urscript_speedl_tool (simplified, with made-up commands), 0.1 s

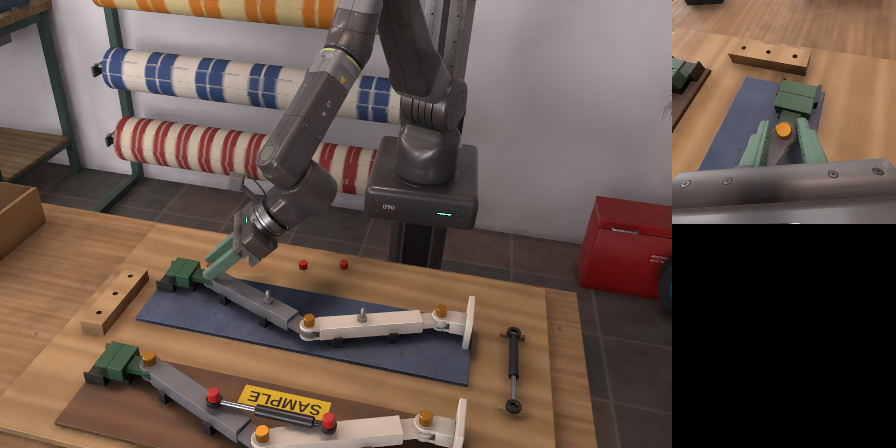R -194 646 843, -74 67 -9, -11 1 99, 30. Base. Camera 717, 2 55 84, 100 -3 0

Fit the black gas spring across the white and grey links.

speedl(in_tool([0.066, -0.004, -0.135, 0.00, 0.00, 0.00]), a=5)
rq_move(175)
set_base([0.000, 0.000, 0.00])
